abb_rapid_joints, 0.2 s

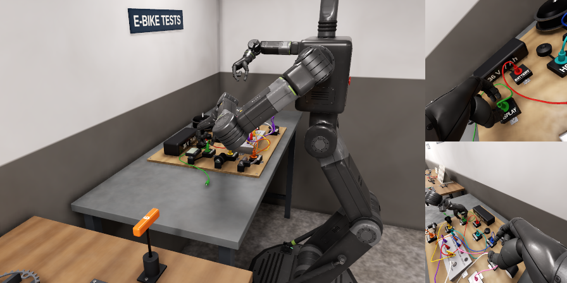R joints 86 78 -86 79 136 -73 -25, 429 -400 1113, -29 50 -82, 86 50 0, 12, tips 15 28 124, 15 66 125, 6 43 74, -10 40 66, -21 39 59. L joints 48 21 -73 102 18 -84 70, 459 22 895, 0 0 -100, -100 4 0, 25, tips 15 -27 124, 24 -67 125, 6 -67 126, -10 -40 67, -22 -39 60. Torso joints 388. Base. Camera -79 1299 1421, 35 -87 -35, -93 -37 -2
T_ROB_R: MoveAbsJ [86.1,78.1,-85.8,78.5,136.0,-73.0,-25.3], vmax, fine, tool0;
T_ROB_R: g_MoveTo 12.3;
T_ROB_R: Set_thumb [15.3,27.6,123.8];
T_ROB_R: Set_index [15.4,66.3,125.1];
T_ROB_R: Set_middle [6.4,43.3,74.0];
T_ROB_R: Set_ring [-10.0,40.4,66.2];
T_ROB_R: Set_little [-21.3,39.3,59.5];
T_ROB_L: MoveAbsJ [48.4,21.4,-72.6,102.1,17.7,-84.1,69.7], vmax, fine, tool0;
T_ROB_L: g_MoveTo 25.3;
T_ROB_L: Set_thumb [14.9,-26.8,124.2];
T_ROB_L: Set_index [23.7,-67.1,125.4];
T_ROB_L: Set_middle [6.3,-67.2,125.6];
T_ROB_L: Set_ring [-9.9,-40.1,66.5];
T_ROB_L: Set_little [-21.6,-38.7,59.9];
Set_torso [387.9];
Set_base [0.0,0.0,0.0];

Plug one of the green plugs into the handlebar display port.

T_ROB_R: Set_thumb [15.4,27.5,123.8];
T_ROB_R: Set_index [15.3,66.6,125.1];
T_ROB_R: Set_middle [6.3,43.3,74.1];
T_ROB_R: Set_ring [-10.1,40.5,65.7];
T_ROB_R: Set_little [-20.8,39.5,59.5];
T_ROB_L: MoveAbsJ [47.7,21.4,-72.9,101.6,17.0,-83.2,69.9], vmax, fine, tool0;
T_ROB_L: g_MoveTo 25.7;
T_ROB_L: Set_thumb [14.7,-26.9,124.3];
T_ROB_L: Set_index [23.6,-67.2,125.5];
T_ROB_L: Set_middle [6.3,-67.6,125.2];
T_ROB_L: Set_ring [-9.9,-40.2,66.8];
T_ROB_L: Set_little [-21.4,-38.7,60.1];
Set_base [0.0,-0.1,0.0];
